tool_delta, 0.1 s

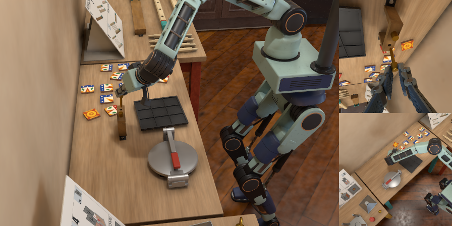R -161 756 1112, -47 70 54, -80 -8 -60, 15. Base. Camera 914, 0 61 79, 100 0 0

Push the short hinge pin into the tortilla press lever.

R518480481491502532485 B500500500
